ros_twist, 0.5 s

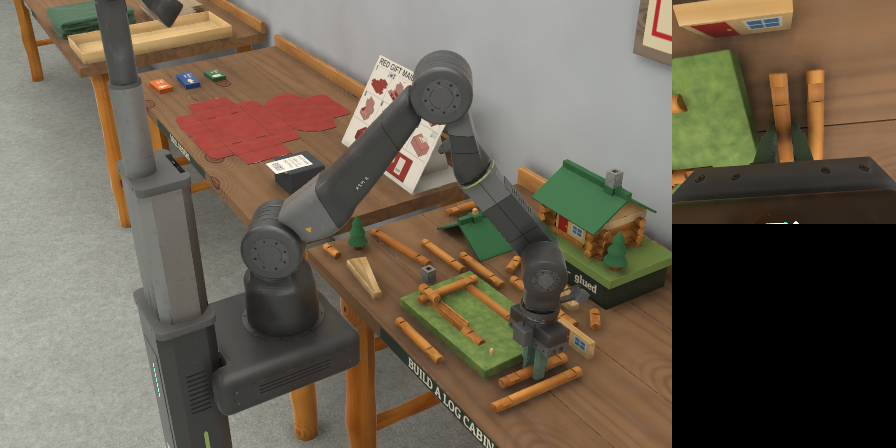R 421 -342 18, 0 0 -100, -2 -100 0, 19. Base. Camera -432 -1228 1036, 39 77 -50, 88 -47 -4

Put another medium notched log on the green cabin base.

twist: {linear: {x: 0.004, y: 0.082, z: 0.099}, angular: {x: 0.00, y: 0.00, z: 0.03}}
gripper: {position: 0.000}
cmd_vel: {linear: {x: 0.000, y: 0.000}, angular: {z: 0.000}}
